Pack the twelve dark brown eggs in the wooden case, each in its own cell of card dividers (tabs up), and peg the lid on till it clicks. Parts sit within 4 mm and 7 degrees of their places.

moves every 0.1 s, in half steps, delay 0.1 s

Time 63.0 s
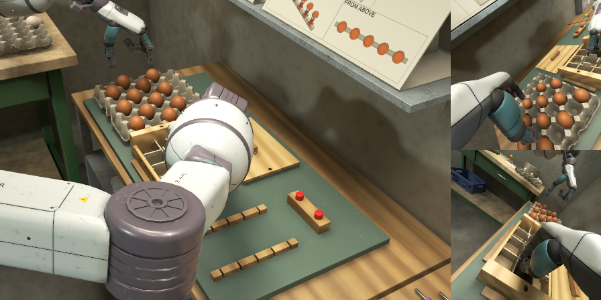C535 R482679485499600504447496585006t521545653i529571654m505571655e484606353 L438653572500600500401500486048t521488653i521393655m509446593e300616572

Rt500495500i501510500m501505500 Lt500490500i500510500
Ri501507500m501502500 Lt500493500i500510500
Lt500499500i500504500m500500499
Lt500503500m500500501
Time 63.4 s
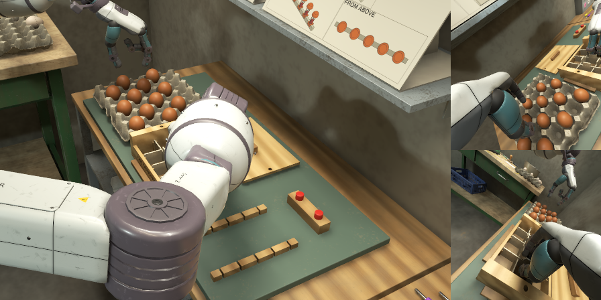C535 R482679485499600504447496585021t521539653i530582654m506577655e484606353 L438654572500600500401500486031t521477653i521406655m509446593e300616572

Ri500501501 Lt499500500i500502500m500500501
Ri500500501 Lt500497500i500505500m499500500
Ri500499501 Lt501500500i500501500m500500499
R498492499i500498500 L497502505t500499500i500500499m500500499
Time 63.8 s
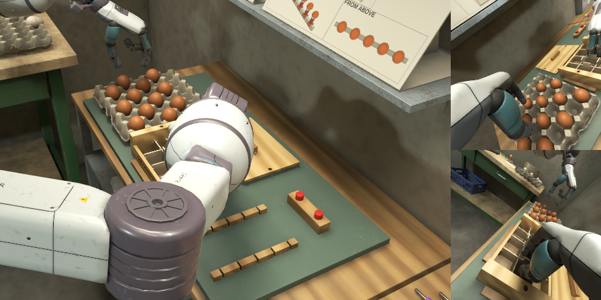C535 R482679485499600504448496585021t521538653i530583655m506577655e484606353 L438654572500600500401500486029t521477653i522409655m508446593e300616572

R498466499i500497500 L488512522500494500500t500499500i500499500m500500501
R503436495500502500500 L477520539500486500500m500500501
R511418482500510500500i500498500e500454471 L467528555500478500500
R519424468500518500500i500498500 L463534562500476500500i500501500
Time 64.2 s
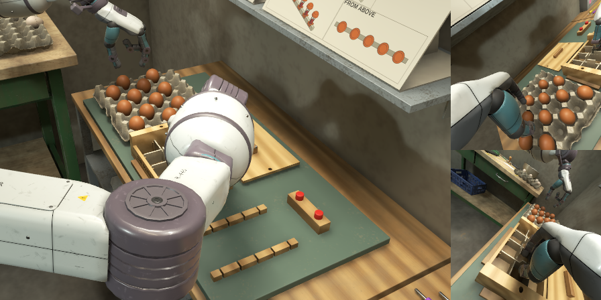C535 R483670484499600504449496586020t521538653i530580655m506577655e484601350 L435656578500600500402500480029t521476653i522407655m508446593e295616571

R532450451500528500500 L464538559500478500500
R539478440499534502500 L471540548500482500500
R542492435499538502500 L483536531500488500500
R542492435498538501500e481478431 L491532516
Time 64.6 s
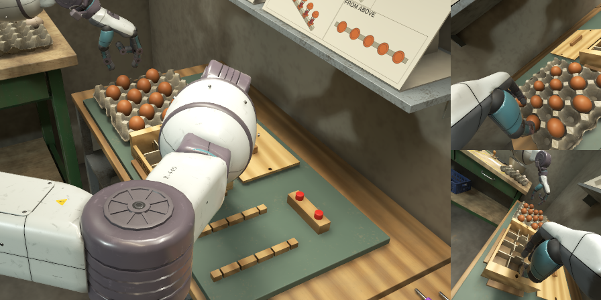C535 R489661473500600504468496595019t521538653i530578655m506577655e481596335 L428664589500600499406500466029t521476653i522408655m508446593e289617570

R542490435498536501500e479476432 L498522506
R540488436500536500500 L499512502
R540490436498538499500 L500506500500498500500
R540492436498538499500
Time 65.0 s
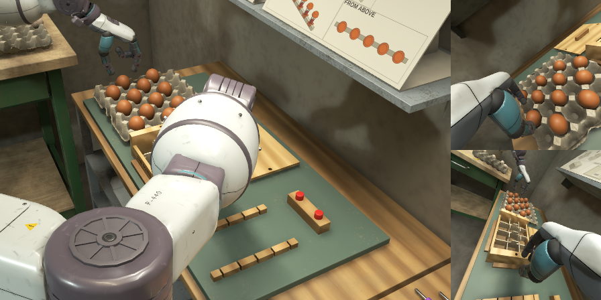C535 R498659460500600503495497600019t521538653i530578655m506577655e476592321 L427668591500600499407500464029t521476653i522408655m508446593e289618570

R542490437498536499500
R540490436500536500500e473488445
R542488437500536500500e473488447
R540490434498536501500e472492449
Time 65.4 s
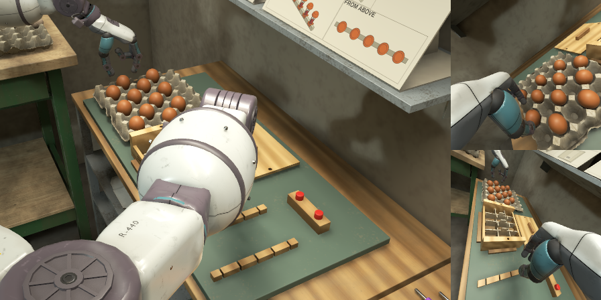C535 R507657446500600502522498598019t521538653i530578655m506577655e471591309 L427669590500600499407500464029t521476653i522408655m508446593e289618570

R542490435498538501500
R540492436498538499500
R539492440498536499500
R536490443498532499500
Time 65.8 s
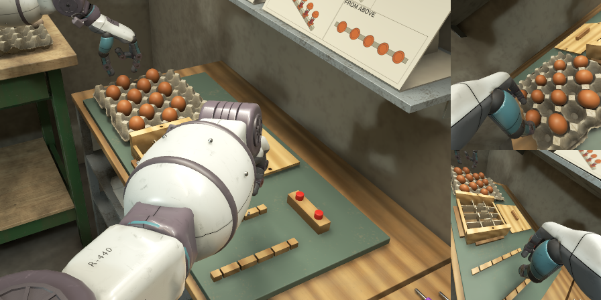C535 R515655433500600501548499588019t521538653i530578655m506577655e465590300 L427669590500600499407500464029t521476653i522408655m508446593e289618570

R529492454498526499500
R521496468498518499500
R510498486
R503500497 L500502500
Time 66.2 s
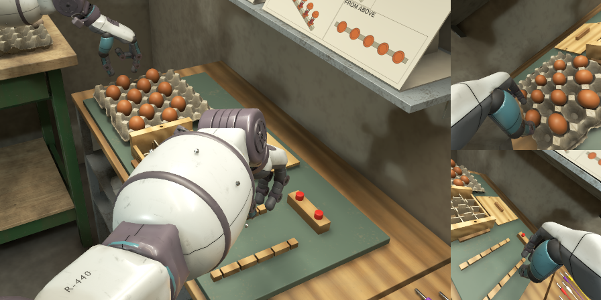C535 R521653424500600500562500579019t521538653i530578655m506577655e463591297 L427669590500600499407500464029t521476653i522408655m508446593e289618570

hold
hold
L498516499502500501500
L498534501
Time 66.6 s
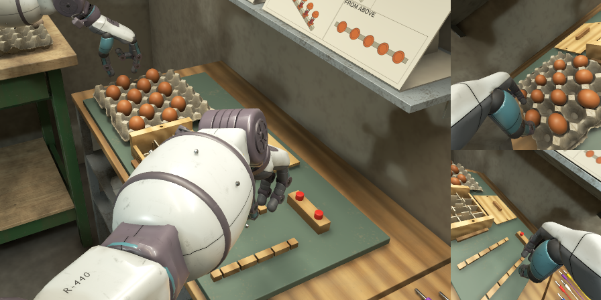C535 R521654424500600500562500579019t521538653i530578655m506577655e463591297 L427669590500600500407500464029t521476653i522408655m508446593e289618570

L498542501e496506499
Re501494502 L499534502
L500518500
L501506498
